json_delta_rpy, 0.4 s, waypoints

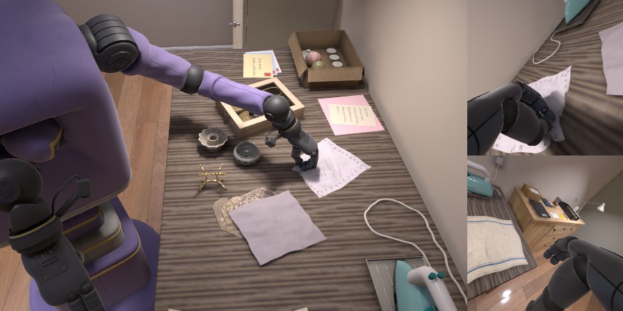R 552 15 283, 0 0 -100, 100 0 0, 83, tips 17 -11 104, 26 92 107, 7 92 107. L 366 641 20, -1 0 -100, -78 -63 1, 0, tips 17 -39 102, 26 -47 105, 7 -47 105. Camera 867 75 841, -57 37 -73, 55 84 0

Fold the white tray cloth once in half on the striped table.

{"right": {"position": {"x": -0.1, "y": -0.3, "z": 0.3}, "rotation": {"roll": 0.1, "pitch": -0.1, "yaw": 0.0}}, "left": {"position": {"x": -0.9, "y": -0.9, "z": 13.0}, "rotation": {"roll": 0.0, "pitch": 0.1, "yaw": 0.0}, "thumb": {"thumb_x": 4.9, "thumb_y": -28.6, "thumb_z": -17.7}, "index": {"index_x": 0.0, "index_y": 21.4, "index_z": -12.8}, "middle": {"middle_x": 0.0, "middle_y": 11.0, "middle_z": -5.0}}}
